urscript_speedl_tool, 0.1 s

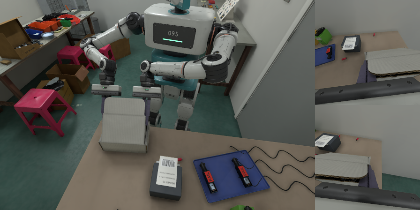R -242 560 423, -5 68 -73, -100 3 9, 2. L -50 559 409, -5 68 -74, -100 -2 4, 2. Base. Camera 690, 1 73 68, 100 -1 0

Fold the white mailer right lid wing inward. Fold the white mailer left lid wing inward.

speedl(in_tool([-0.023, 0.002, 0.005, 0.05, 0.22, 0.01]), a=5) # right
rq_move(255) # right
speedl(in_tool([-0.025, 0.000, 0.008, 0.01, 0.28, 0.01]), a=5) # left
rq_move(255) # left
set_base([0.000, 0.000, 0.00])
